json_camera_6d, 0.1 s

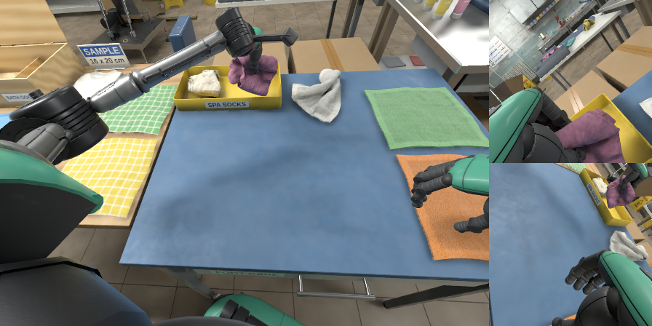R 324 81 366, 8 61 79, -66 -56 50, 47, tips 15 16 125, 21 78 125, 4 78 126, -12 78 122, -28 80 109. L 33 -280 626, 12 30 95, -12 95 -29, 6, tips 16 -25 124, 21 -46 124, 3 -47 125, -12 -47 122, -28 -87 110. Base. Head 29 45. Camera 1270, -7 -60 -79
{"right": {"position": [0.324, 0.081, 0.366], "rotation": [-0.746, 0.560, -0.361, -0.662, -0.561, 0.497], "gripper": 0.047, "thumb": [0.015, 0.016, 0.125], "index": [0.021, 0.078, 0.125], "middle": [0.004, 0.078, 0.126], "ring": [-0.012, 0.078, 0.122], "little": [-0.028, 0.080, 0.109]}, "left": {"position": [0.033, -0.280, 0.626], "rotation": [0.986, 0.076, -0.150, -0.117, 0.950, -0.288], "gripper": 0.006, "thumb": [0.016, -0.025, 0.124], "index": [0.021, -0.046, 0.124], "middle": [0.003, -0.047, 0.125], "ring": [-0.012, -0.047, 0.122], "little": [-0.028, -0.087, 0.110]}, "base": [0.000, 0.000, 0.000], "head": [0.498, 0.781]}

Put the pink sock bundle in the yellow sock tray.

{"right": {"position": [0.324, 0.081, 0.366], "rotation": [-0.745, 0.560, -0.361, -0.662, -0.561, 0.497], "gripper": 0.048, "thumb": [0.015, 0.016, 0.125], "index": [0.021, 0.078, 0.125], "middle": [0.004, 0.078, 0.125], "ring": [-0.012, 0.078, 0.121], "little": [-0.028, 0.080, 0.109]}, "left": {"position": [0.027, -0.300, 0.652], "rotation": [0.981, 0.093, -0.172, -0.132, 0.963, -0.234], "gripper": 0.000, "thumb": [0.019, -0.061, 0.109], "index": [0.018, -0.026, 0.114], "middle": [0.005, -0.036, 0.119], "ring": [-0.012, -0.047, 0.122], "little": [-0.028, -0.089, 0.110]}, "base": [0.000, 0.000, 0.000], "head": [0.497, 0.781]}
